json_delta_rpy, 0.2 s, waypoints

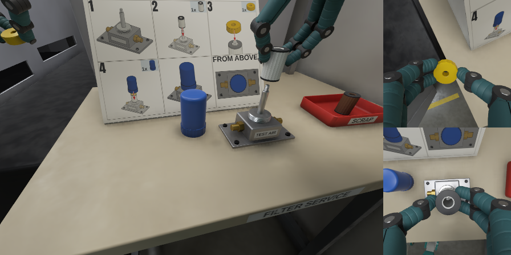R 486 -140 163, 34 7 -94, 22 -98 1, 23, tips 0 -20 145, 12 19 146, -12 20 146. L 487 271 195, 34 2 -94, -26 -96 -12, 24, tips 0 21 145, 12 -20 146, -12 -21 146. Base. Head 0 35. Camera 196 0 220, 82 0 -58, 0 -100 0

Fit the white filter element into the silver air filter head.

{"right": {"position": {"x": -0.2, "y": 0.9, "z": -3.1}, "rotation": {"roll": -0.5, "pitch": 1.0, "yaw": 0.0}, "grip": 0.07, "thumb": {"thumb_x": 0.0, "thumb_y": 12.8, "thumb_z": -4.4}, "index": {"index_x": 0.0, "index_y": -9.5, "index_z": -2.7}, "middle": {"middle_x": 0.0, "middle_y": -11.9, "middle_z": -3.9}}, "left": {"position": {"x": 0.1, "y": -0.3, "z": -0.2}, "grip": 0.08, "thumb": {"thumb_x": 0.0, "thumb_y": -14.1, "thumb_z": -5.0}, "index": {"index_x": 0.0, "index_y": 11.0, "index_z": -3.9}, "middle": {"middle_x": 0.0, "middle_y": 10.7, "middle_z": -3.7}}, "base": {"forward": 0.0, "left": -0.1, "turn_left": 0.0}}
